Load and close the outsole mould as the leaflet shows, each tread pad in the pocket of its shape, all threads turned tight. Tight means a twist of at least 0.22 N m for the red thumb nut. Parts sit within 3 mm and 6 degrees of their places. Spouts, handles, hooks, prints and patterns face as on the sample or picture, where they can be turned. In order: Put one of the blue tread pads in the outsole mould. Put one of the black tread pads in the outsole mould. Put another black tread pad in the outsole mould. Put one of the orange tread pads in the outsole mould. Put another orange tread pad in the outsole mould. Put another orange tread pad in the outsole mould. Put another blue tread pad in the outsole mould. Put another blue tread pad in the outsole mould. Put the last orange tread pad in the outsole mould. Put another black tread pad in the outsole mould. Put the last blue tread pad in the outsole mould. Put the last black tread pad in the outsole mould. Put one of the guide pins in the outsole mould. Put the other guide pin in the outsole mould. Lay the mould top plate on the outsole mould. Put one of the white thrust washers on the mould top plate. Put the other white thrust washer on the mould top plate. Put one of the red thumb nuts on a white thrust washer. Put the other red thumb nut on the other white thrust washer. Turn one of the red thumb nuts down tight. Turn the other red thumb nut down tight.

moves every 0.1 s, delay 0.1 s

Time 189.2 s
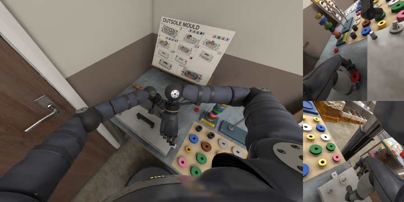C552 R524629297500600501488501401043t518510618i517588622m505548598r490541566l478539559e600579312 L524654339500600500401500510026t515475624i524433625m506433625r490460562l479461556e441589296 E486552

Rt498489500i505507500m502539508 Lr500500497l500500498
Rt498495499i503502500m501518500
hold
R500500501500501500500t499505501i500496501m500495500 L500497500t502493498r499499499l500499499
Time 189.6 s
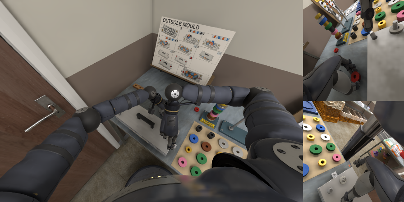C552 R524629297500600501488501401096t516489623i523605624m506604625r490541566l478539559e600579312 L524654339500600500401500510026t515475624i524433625m506433625r490460559l479460553e441589296 E486552

R500500507500507500500t500513501i500488501m500488500 L499485500
R501501515500515500500t500515501i500489500m500488500 L497470500e489483507
R503502524500523500500m500488500 L487457501500499500500r500499499l500499499e477476508
R505503529500529500500i500493499m500488500 L473452502500497500500t500492499e466475506
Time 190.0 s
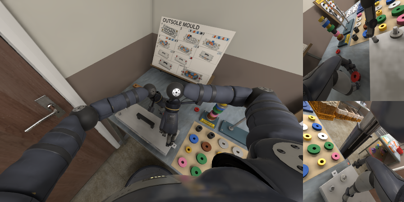C552 R524629300500600501478501403082t515497624i523593626m506596625r490541566l478539559e602578311 L524648339500600500401500510026t516475624i524433625m506433625r490459558l478459552e438586297 E486552

R506503531500532500500i500489500m500488500 L457459504500495500500m500503499r500499499e455479499
R506504530500533500500t500501498i500488500m500489500 L445470505499494500500r500499499e451485492
R507505529500533501500t500509499i500495500m500495500 L438484506499493500500t501492498e450493485
R509507528500533501500t500512500i500495500m500496500 L435494507499493500500e452495481
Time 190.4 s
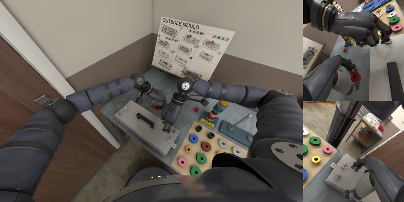C552 R526631313500600500437500423063t515504624i523583625m506582625r490541566l478539559e611575304 L507631341500600501400500504026t515475624i524433625m506433625r490458557l478458552e420577297 E486552

R511507527501533500500t500504500i500498500 L435500507500493500500
R512508525501532500500t500501500i500497500 L436500507500493500500
R513508524500532500500t500501500i500499500m500499500 L438501506499493500500
R514509523500533500500t500507500i500497500m500497500r500500498l501500499 L442502506499494501500e471496479
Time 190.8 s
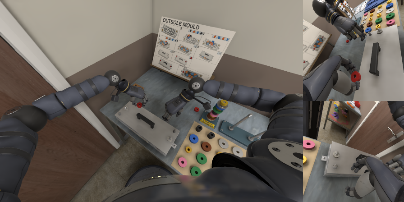C552 R531634324500600500408500462051t515512624i523579625m506578625r490541566l478539559e618572297 L479629344500600501400500493026t515475624i524433625m506433625r490458557l478458552e400576288 E486552

R515509522501533500500t500501500i500499500m500499500r500499500l501500500 L456506504500495501500
R517509520501533500500t500505500i500497500m500498500r500500499l501500499 L473509503
R518509519501533500500t500499500i500501500m500502500r500500501l500500501 L488507501500499500500
R519509518500532501500
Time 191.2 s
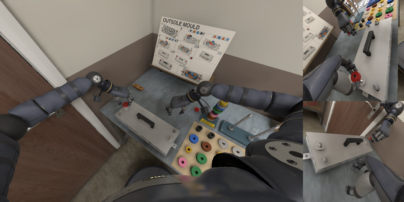C552 R538638334501600500401501510046t515516624i523577625m506576625r490540565l479539559e624569290 L460632346500600500401500486026t515475624i524433625m506433625r490458557l478458551e391576281 E486552

R520508517500532501500t500499500
R522508515500533500500
R522508514500534500500 L500500500
R523506513501534500500
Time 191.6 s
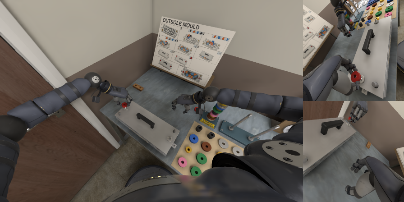C552 R546642341500600500417500555047t515516624i523578625m506578625r490540566l479539560e627566285 L459632346500600500401500486026t515475624i524433625m506433625r490458557l478458551e391576280 E486552

R525505513501533500500
R526505512500533500500
R527504510500534500500
R528503509500534500500
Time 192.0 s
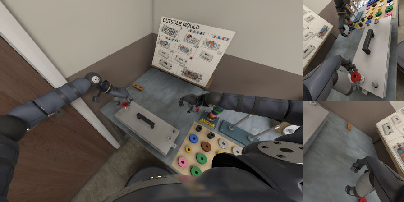C552 R557644347500600500453500588047t515516624i523578625m506578625r490540566l479539560e629565281 L459632346500600500401500486026t515475624i524433625m506433625r490458557l478458551e391576280 E486552

R530502508500533500500
R531502506500533500500
R531502505500532500500
R529504504500529500500
